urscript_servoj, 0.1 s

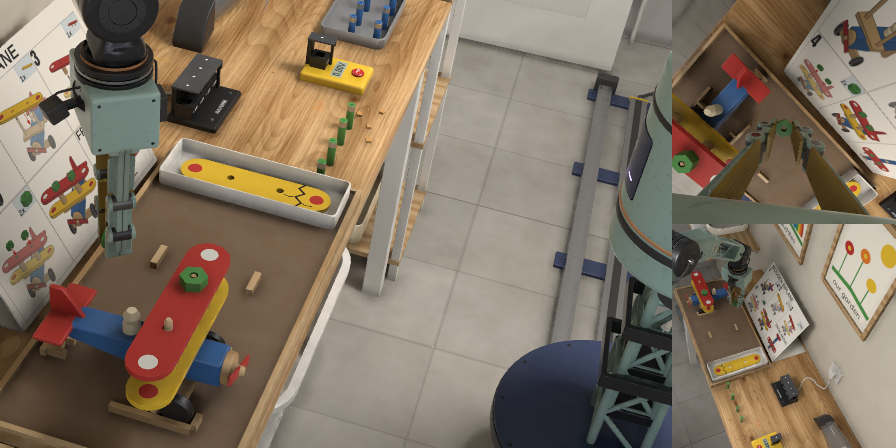R joints -36 57 74 0 48 -2, 805 560 136, 0 1 -100, 60 -80 0, 28. Torso joints 210. Camera 352 1591 1076, 13 -77 -63, -96 -25 12
servoj([-0.6238, 1.0013, 1.2896, 0.0046, 0.8460, -0.0263])
rq_move(214)
set_torso([0.210])

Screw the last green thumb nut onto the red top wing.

servoj([-0.6267, 0.9769, 1.2841, 0.0057, 0.8776, -0.2945])
rq_move(231)
